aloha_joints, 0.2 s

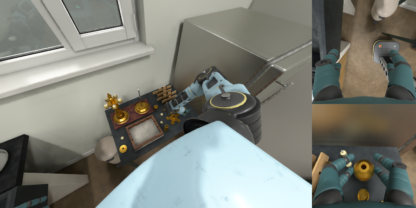R joints 52 60 -116 86 38 -80 -107, 278 -531 53, -16 -76 -63, -98 20 1, 40, tips 18 -28 131, 19 28 131, -19 31 131, -19 -32 132. L joints -25 65 12 120 63 -89 112, 339 393 210, 0 0 -100, 0 -100 0, 112, tips 19 66 131, 19 -66 131, -19 -66 131, -19 66 131. Torso joints 835. Base. Head -43 55. Camera 106 -50 765, 42 -39 -82, -68 -73 0
[-0.444, 1.126, 0.207, 2.103, 1.091, -1.551, 1.962, 1.00, 0.019, 0.066, 0.131, 0.019, -0.066, 0.131, -0.019, -0.066, 0.131, -0.019, 0.066, 0.131, 0.914, 1.040, -2.029, 1.506, 0.663, -1.396, -1.863, 0.36, 0.018, -0.028, 0.131, 0.019, 0.028, 0.131, -0.019, 0.031, 0.131, -0.019, -0.032, 0.132, 0.835, 0.000, 0.000, 0.000, -0.748, 0.957]

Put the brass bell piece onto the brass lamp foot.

[-0.445, 1.126, 0.209, 2.102, 1.091, -1.550, 1.961, 1.00, 0.019, 0.066, 0.131, 0.019, -0.066, 0.131, -0.019, -0.066, 0.131, -0.019, 0.066, 0.131, 0.917, 1.045, -2.029, 1.516, 0.663, -1.403, -1.862, 0.37, 0.019, -0.029, 0.131, 0.019, 0.029, 0.131, -0.019, 0.012, 0.126, -0.019, -0.010, 0.125, 0.836, 0.000, 0.000, 0.000, -0.748, 0.957]
